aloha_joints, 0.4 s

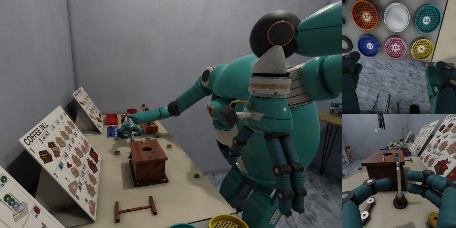R joints 37 51 -10 61 139 -95 -12, 466 -287 99, 0 100 -4, 100 0 1, 24, tips 0 -21 129, 12 20 131, -12 20 131. L joints 91 123 -66 132 -69 83 -58, 312 404 251, 0 0 -100, 0 -100 0, 126, tips 0 75 145, 12 -74 147, -12 -74 147. Torso joints 429. Base. Camera 553 665 442, -28 -93 -24, -96 29 2
[1.596, 2.152, -1.155, 2.299, -1.199, 1.446, -1.012, 1.00, 0.000, 0.075, 0.145, 0.012, -0.074, 0.147, -0.012, -0.074, 0.147, 0.638, 0.885, -0.174, 1.060, 2.426, -1.663, -0.215, 0.19, 0.000, -0.021, 0.129, 0.012, 0.020, 0.131, -0.012, 0.020, 0.131, 0.429, 0.000, 0.000, 0.000]

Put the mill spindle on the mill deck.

[1.598, 2.155, -1.152, 2.300, -1.196, 1.448, -1.013, 1.00, 0.000, 0.075, 0.145, 0.012, -0.074, 0.147, -0.012, -0.074, 0.147, 0.616, 0.874, -0.195, 1.163, 2.430, -1.572, -0.187, 0.19, 0.000, -0.021, 0.129, 0.012, 0.020, 0.131, -0.012, 0.020, 0.131, 0.428, 0.000, 0.000, 0.000]
